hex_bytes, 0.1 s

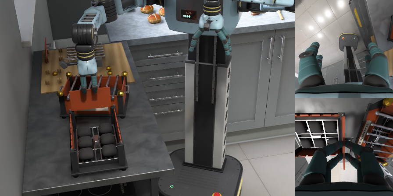R -235 770 1354, -2 100 6, -18 -7 98, 0, tips 19 -6 129, 19 7 130, -19 7 130, -19 -7 130. L 201 664 1438, 0 100 0, -94 0 33, 112, tips 19 66 131, 19 -66 131, -19 -66 131, -19 66 131. Base. Camera 960, -2 51 86, 100 4 0

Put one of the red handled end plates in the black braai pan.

7FB800824800800800FFF800800800800800800800800800800800800800800800800800800000800800800800800800800800800800800800800800800
